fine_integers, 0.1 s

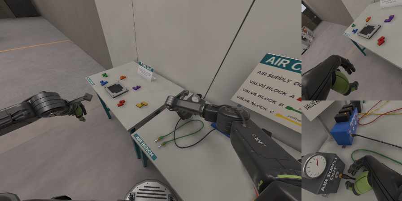R 591 -242 49, 66 -35 -67, -67 -67 -31, 23, tips 15 28 124, 23 65 125, 7 66 125, -10 40 66, -21 39 60. L 399 371 205, 0 0 -100, -86 -51 0, 28, tips 15 -26 124, 23 -68 125, 6 -68 126, -10 -41 66, -21 -39 59. Base. Camera 105 6 629, 71 4 -70, 5 -100 0
59145,-24241,4879,25551,-12613,12659,2268,1474,2786,12404,2340,6528,12537,653,6580,12497,-968,3979,6582,-2109,3863,5961,39889,37142,20501,-27258,15605,52,2751,1492,-2562,12415,2347,-6796,12545,595,-6830,12560,-958,-4059,6578,-2135,-3870,5946,0,0,0

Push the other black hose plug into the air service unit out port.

59050,-24151,4889,25551,-12615,12662,1440,1474,3186,12404,2340,6028,12537,653,6180,12497,-975,4029,6553,-2114,3853,5981,39908,37186,20479,-27260,15603,47,2769,1480,-2509,12384,2345,-6802,12543,591,-6884,12518,-964,-4032,6521,-2115,-3872,5950,1,-1,2
